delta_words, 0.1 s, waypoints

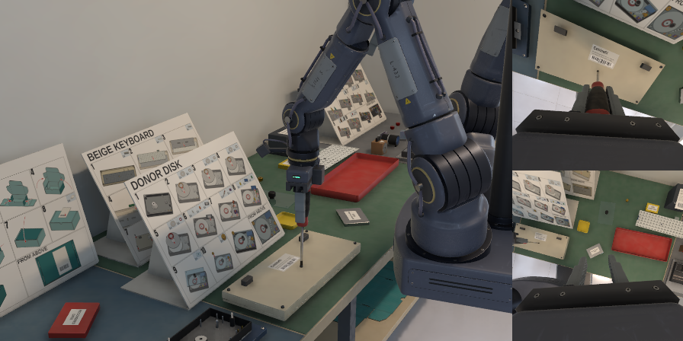R 287 291 1704, -38 92 10, 23 -1 97, 38. L 88 589 1346, -1 100 0, 29 0 96, 29. Base. Camera 754, -1 34 94, 100 2 0

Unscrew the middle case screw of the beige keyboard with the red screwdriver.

R right 0 L down 2 ccw 31 close 28
